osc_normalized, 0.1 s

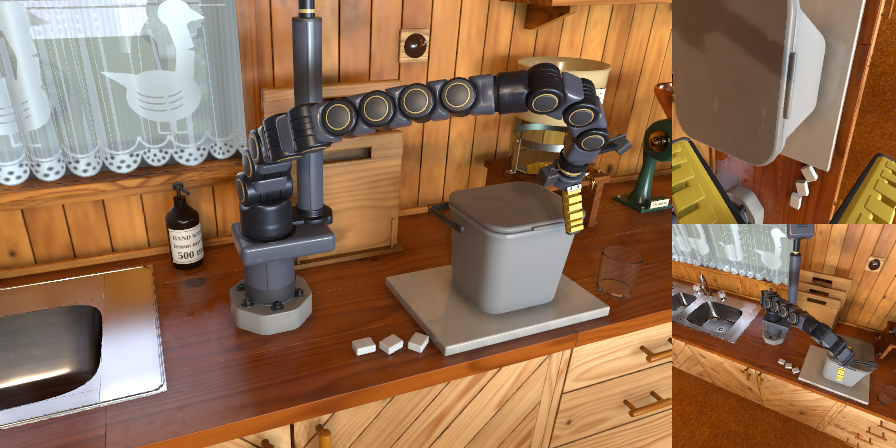R 252 434 1184, -48 18 -86, 88 0 -48, 88. Camera 916 -194 1544, -85 31 -43, 34 94 0

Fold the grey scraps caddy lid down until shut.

done
